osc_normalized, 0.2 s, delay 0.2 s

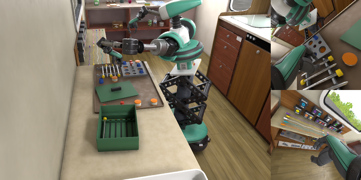R 558 -233 178, 0 1 -100, 99 17 0, 30, tips 15 25 124, 24 69 125, 7 69 125, -10 40 66, -21 39 60. L 446 268 63, -1 0 -100, 82 57 -1, 5, tips 15 -32 124, 16 -61 126, 7 -44 74, -10 -40 66, -22 -39 59. Base. Camera -277 1524 779, 35 -77 -54, -91 -42 0

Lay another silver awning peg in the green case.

[0.000, 0.000, 0.000, 0.000, 0.000, 0.000, 0.38, 0.000, 0.000, 0.000, 0.000, 0.000, 0.000, 0.000, 0.000, 0.000, 0.000, 0.000, 0.000, 0.000, 0.000, 0.000, 0.003, -0.004, -0.006, 0.000, 0.000, 0.000, 0.90, 0.000, 0.000, 0.000, 0.000, 0.000, 0.000, 0.000, 0.000, 0.000, 0.000, 0.000, 0.000, 0.000, 0.000, 0.000, 0.000, 0.000, 0.000]
